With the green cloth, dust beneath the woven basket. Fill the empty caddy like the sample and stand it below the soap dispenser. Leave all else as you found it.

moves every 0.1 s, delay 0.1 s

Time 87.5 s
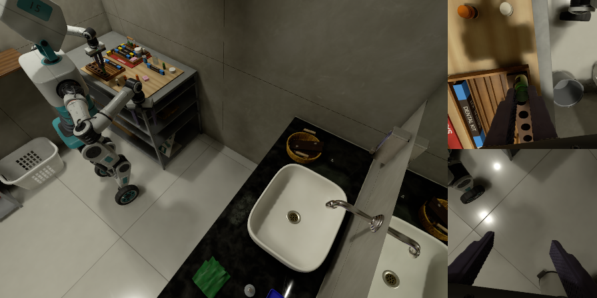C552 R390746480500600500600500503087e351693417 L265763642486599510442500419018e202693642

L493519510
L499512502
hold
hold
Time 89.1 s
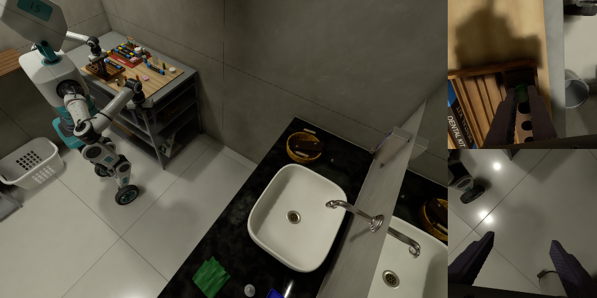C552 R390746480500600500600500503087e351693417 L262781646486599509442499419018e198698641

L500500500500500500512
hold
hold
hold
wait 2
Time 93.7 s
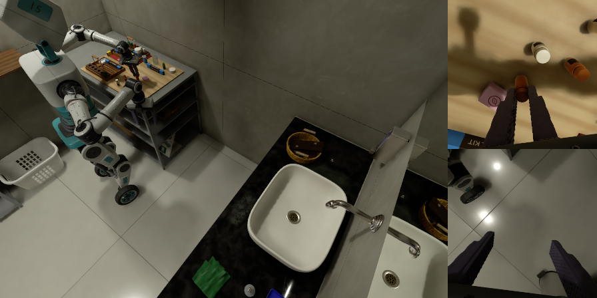C552 R390746480500600500600500503087e352694417 L327780639502598517401500510018e254699641

L501452500
L500444500
L499442500
L494443501e496471497
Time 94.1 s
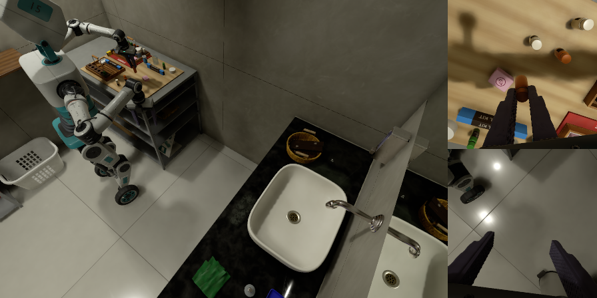C552 R390746480500600500600500503087e352694417 L328758639502598517401501510018e252691641

L486448503
L468466508
L451487512
L443497514
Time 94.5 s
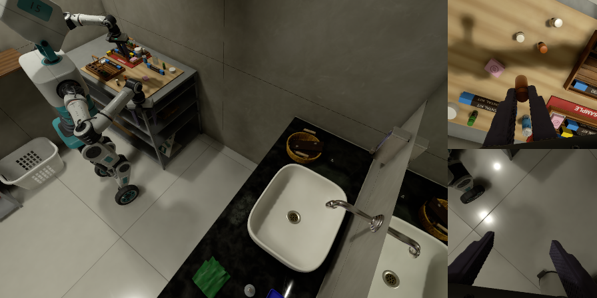C552 R390747480499600500600501503087e352693417 L318740641503598518401501510018e245681642

L442500513
L442501513
L442501513
L441501514
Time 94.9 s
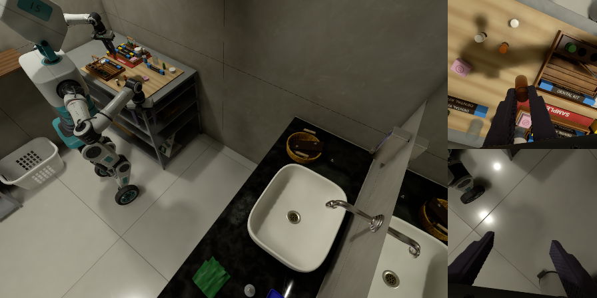C552 R390746480499600500600501503087e351693417 L292740647503598518401501510018e220684645

L442501514
L442500514
L442500513
L442502513
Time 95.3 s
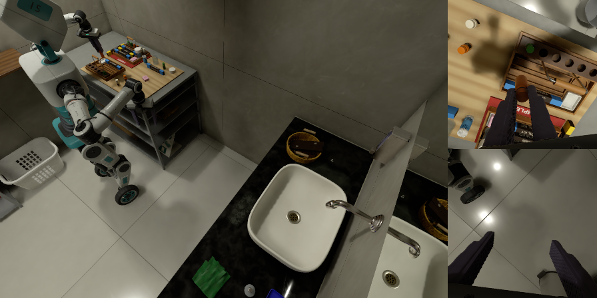C552 R390746480499600500600501503087e351693417 L266740653503598517401501510018e194690639

L446508513
L462527509
L480546504
L493554502
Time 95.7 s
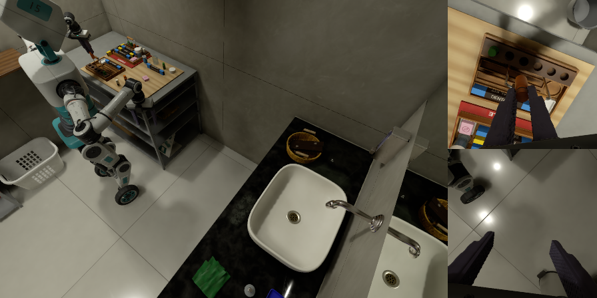C552 R390746480500600500600500502087e351693417 L247748658503598517401501510018e175698628

L498551501500500501500
L500538500
L500524499
L500511499
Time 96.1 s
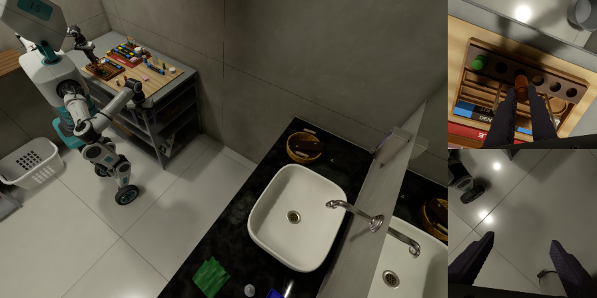C552 R390746480500600500600500503087e351693417 L246767658502599517401500510018e173700625

L500503500
L501500500
hold
L500500500
L500503500
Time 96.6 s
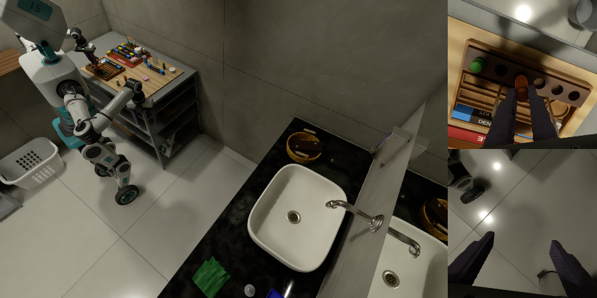C552 R390746480500600500600500503087e351693417 L246769658502598517401500510018e172700625

L501506500
L501508500
L501510500
L500513500
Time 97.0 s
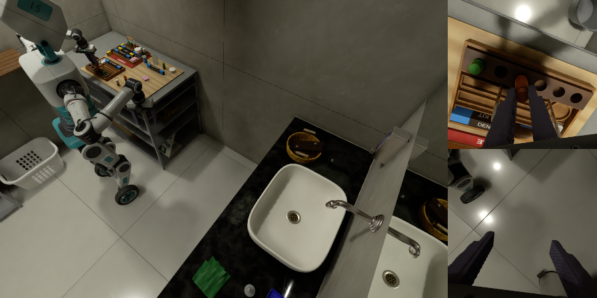C552 R390746480500600500600500503087e351693417 L246772658502598517401500510018e173700626

L499516500
L500517500
L500516500
L500510500
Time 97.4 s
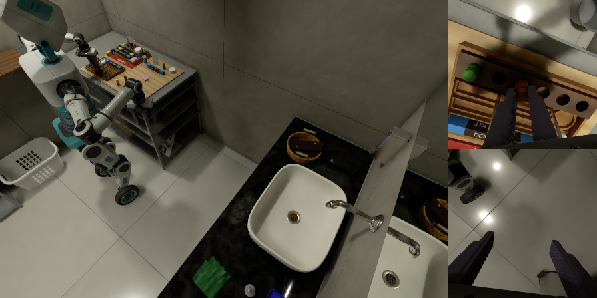C552 R390746480500600500600500503087e351693417 L246779658502599517401500510018e173700626

hold
hold
hold
L500499500500500501509
hold
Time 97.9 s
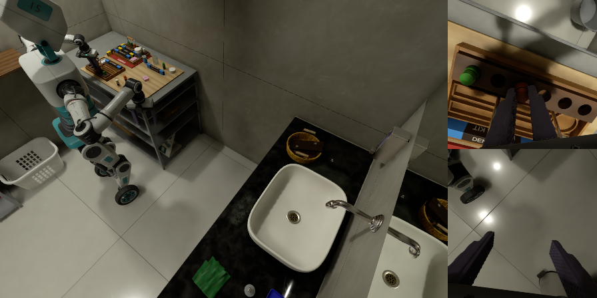C552 R390746480500600500600500503087e351693417 L246781658502599517401500510018e174700626

hold
hold
hold
hold
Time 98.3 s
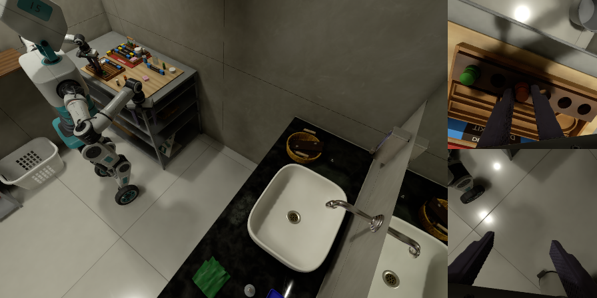C552 R390746480500600500600500503087e351693417 L246781658501599517401499510027e174700627

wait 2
L500493500
L500483500
L500468500
L500455500
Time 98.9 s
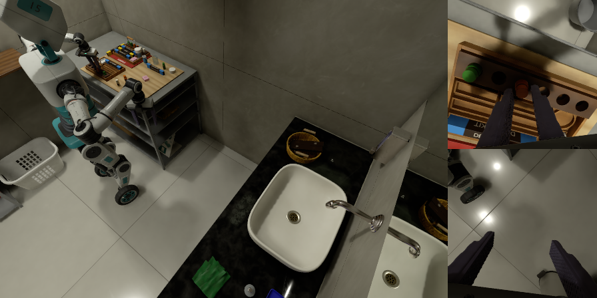C552 R390746480500600500600500503087e351693417 L246777658501599517401499510027e174700626

L500447500
L502446499500500500503
L515454495501500500500
L530465490502499500505
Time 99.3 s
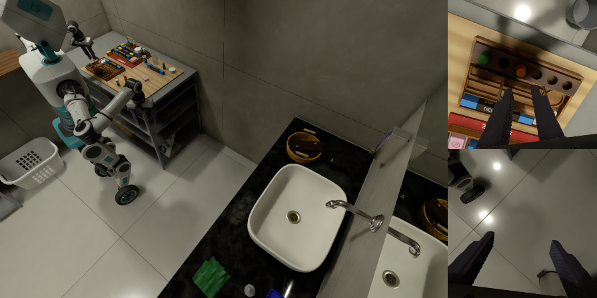C552 R390746480500600500600500503087e351693417 L246755658501598518401500510027e174699626

L544481485503499500500
L552494482504500500500e545488528
L554500481504501500500e550487526
L554500481505500499505e553488522
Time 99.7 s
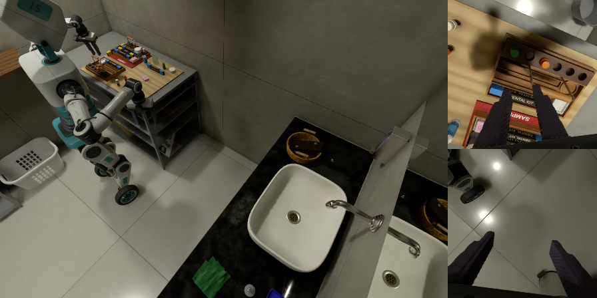C552 R390746480500600500600500503087e352693417 L264746652501598522400499509032e189695637

L553501481505500499500e556488517
L554500481504500499503
L554500481504500498500
L551506481504501498500
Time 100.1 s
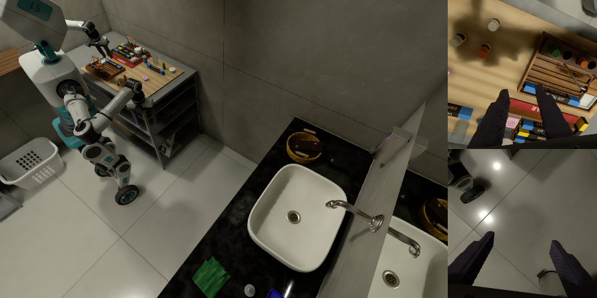C552 R390746480500600500600500503087e351693417 L287746643502596529400499509040e215689645

L537524487503501499500
L521542493502500499500
L509550497
L502549499
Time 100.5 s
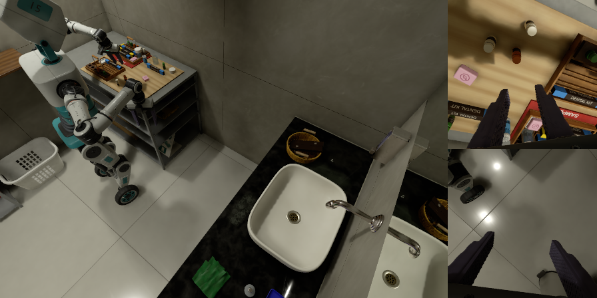C552 R390746480500600500600500503087e352693417 L304755637502594534400499509040e234692646

L499537500
L499523500
L500510500
L500503500
